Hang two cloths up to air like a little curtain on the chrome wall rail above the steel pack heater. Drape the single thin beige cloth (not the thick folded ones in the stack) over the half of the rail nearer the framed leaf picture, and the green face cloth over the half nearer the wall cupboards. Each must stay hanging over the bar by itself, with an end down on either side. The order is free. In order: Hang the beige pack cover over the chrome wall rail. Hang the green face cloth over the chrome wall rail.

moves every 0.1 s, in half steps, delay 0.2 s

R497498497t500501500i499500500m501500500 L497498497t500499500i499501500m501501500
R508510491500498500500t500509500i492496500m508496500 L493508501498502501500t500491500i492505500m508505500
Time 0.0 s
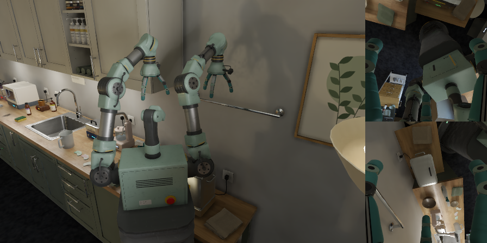C524 R542591553500600500401500487142t500418647i571541647m429541647e504570507 L460591546500600500599500513142t500582647i571459647m429459647e425571499

R524530485501496502500t500512500i490494500m510494500 L485520507497508503500t500488500i490506500m510506500e475504524
R546556477503492500500t500511500i491494500m509494500 L473540518494514508500t500489500i490505500m510505500e459508535
R565582471504488502500t500508499i491495499m509495499 L461556528492520509500t500492500i491505500m510505500e450512543
R578600465506484500500t500506500i491495500m509495500 L453570537489526512500t500494500i490505500m510505500e449514548
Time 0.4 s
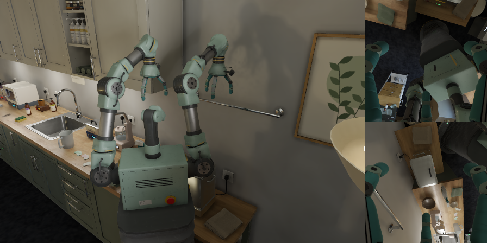C524 R543593552500600500401500486131t500427647i563537647m437537647e503570508 L460592546500600499599501512131t500574647i564463647m436463647e424571499

R585610461506482500500t500505500i491495500m509495500e491516542 L447578543488528513500t500495500i490506500m509506500
R590612458506482500500t500506500i490494500m510494500e502516548 L447582543486530514500t500495500i491506500m509506500
R593614458506482500500t500507500i490494500m510494500e519512547 L444586542487532516500t500493500i490506500m510506500
R594614456506484500500t500508500i490494500m510494500e534514555 L444586542487532516500t500492500i490506500m510506500
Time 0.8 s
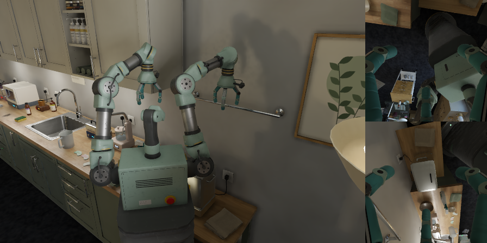C524 R556609547498600502403498477105t500437647i551530647m449530647e499572512 L452603552493600493600507498105t500564647i551471647m449471647e416573506

R593614458506484500500t500508500i490494500m510494500e545514556 L444588542487532516500t500491500i490506500m510506500
R591616456504484499500t500508500i490494500m510494500 L444586542486532514500t500492500i490506500m510506500
R590616458504482499500t500508500i490494500m510494500 L443588544486532514500t500492500i489506500m511506500
R591614456504482499500t500509500i490494500m510494500 L444588542488530513500t500492500i494503500m506503500
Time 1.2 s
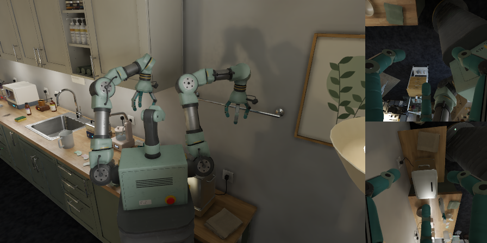C524 R570627542496600505405498469080t500446647i539523647m461523647e504574519 L444617559483598488597515481080t500554647i539478647m461478647e410576513

R591614456506482500500t500512500i495497500m505497500 L444588542489530512500t500489500i495503500m505503500
R591614456506482500500t500512500i496498500m504498500 L446590538491528511500t500488500i497502500m503502500
R591616456506482500500i499499500m501499500 L446592535492526506500t500495499i498501499m502501499
R588618459506482500500t500506498i489494497m511494497 L446592535494524505500t500493498i489506497m511506497
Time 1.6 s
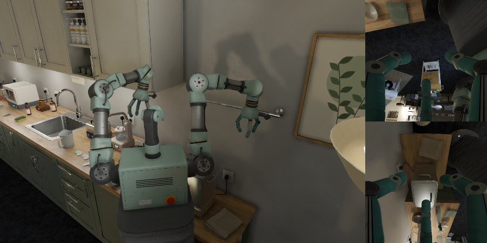C524 R584645536495600507409498460057t500459647i530517647m470517647e516575524 L435630566474595485591520464059t500542647i531482647m469482647e405581520

R581622460506482500500t500504500i499500500m501500500e625520499 L446594533496522501500t500495500i499500500m501500500
R568628466506482500500t500507499i493496498m507496498e621526497 L446596533499520498500t500492499i492505498m508505498
R553634470506482500500t500501501i504502501m496502501e617532495 L448596528499520496500t500485496i485509494m515509494
R532640476506482500500e608538500 L450598527502518493500t500501501i504498501m496498501
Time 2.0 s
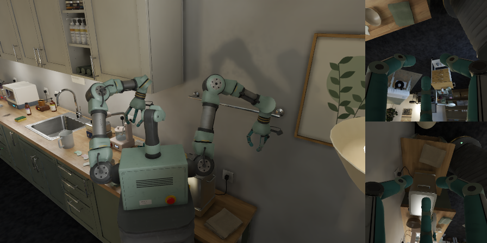C524 R598663530493599510413499451043t500467646i524514646m476514646e535577525 L427645572469594485585520452045t500533646i525485646m475485646e399587527

R511646482504482499500e599540499 L450598524502516490500t500505502
R488646489504484499500 L450600524502514487500
R468644496503484500500 L450600524502512487500
R447640503503486500500 L451600523504514486500t500501500
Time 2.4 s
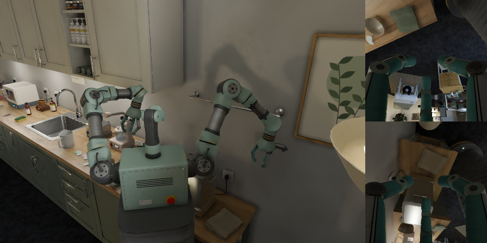C524 R604685527491599511418499443047t500468647i527515646m473515646e553582524 L420660576472595488581518444045t500531647i526485646m474485646e388595532

R434634509503486500500 L451600523504514486500
R425632511504488502500 L451600523504514486500
R421628512506488500500 L453600522504512486500
R421628512504488502500 L453600522504512486500
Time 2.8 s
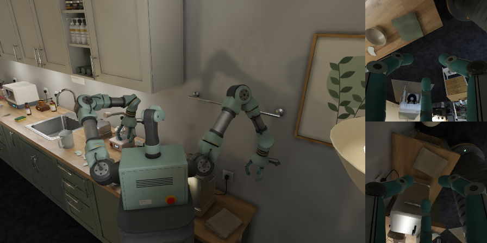C524 R597707528490599512423500437047t500468647i527516647m473516647e565588524 L413676581478597492578513439050t500533647i528484647m472484647e377604536

R420628511503488500500 L453598522504512486500
R426614508501488502500e633612413 L457588521504512489500
R437592509502490499500e604606437 L463572515502510490500
R451570510502492499500e572592473 L471558512502508493500
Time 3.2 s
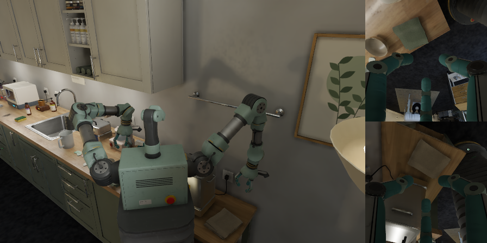C524 R585727530488598514427501432047t500468647i527516647m473516647e582598515 L406691585484599494575508434050t500533647i529484647m471484647e368615538

R461558512503494497500e549580495 L473548512502506493500
R461558510504494499500e542580506 L475548511502506493500
R451576510503492500500e544604518 L469560513503508492500
R438598511504490502500e548634525 L462576517502510490500
